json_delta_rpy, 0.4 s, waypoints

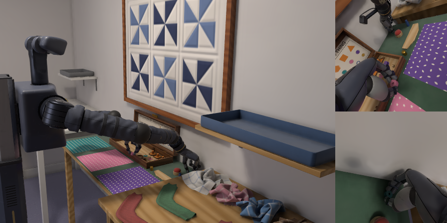R 730 -206 16, 1 0 -100, 91 -41 1, 13, tips 15 33 124, 23 61 125, 6 61 125, -10 43 56, -22 42 51. L 520 57 75, -1 0 -100, -80 59 1, 13, tips 15 -31 124, 24 -59 126, 6 -59 125, -10 -43 56, -22 -42 51. Base. Camera -215 -1473 705, 52 82 -23, 85 -53 1

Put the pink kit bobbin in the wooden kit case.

{"right": {"position": {"x": 0.1, "y": 0.0, "z": -0.2}, "rotation": {"roll": 0.0, "pitch": -0.1, "yaw": -0.1}, "grip": 0.00, "thumb": {"thumb_x": 1.5, "thumb_y": 10.0, "thumb_z": -3.0}, "index": {"index_x": -1.0, "index_y": -5.6, "index_z": -1.7}, "middle": {"middle_x": -0.1, "middle_y": -4.4, "middle_z": -1.5}, "ring": {"ring_x": -0.5, "ring_y": -0.4, "ring_z": 0.0}, "little": {"little_x": 0.5, "little_y": -0.4, "little_z": 0.4}}, "left": {"position": {"x": 72.2, "y": 3.2, "z": 0.2}, "rotation": {"roll": 0.1, "pitch": -0.6, "yaw": 8.9}, "grip": 0.00, "thumb": {"thumb_x": 2.0, "thumb_y": -10.6, "thumb_z": -2.8}, "index": {"index_x": -2.0, "index_y": 8.0, "index_z": -3.0}, "middle": {"middle_x": -1.0, "middle_y": 4.0, "middle_z": -2.0}, "ring": {"ring_x": -0.3, "ring_y": 0.5, "ring_z": 0.4}, "little": {"little_x": 0.8, "little_y": 0.9, "little_z": 0.9}}}
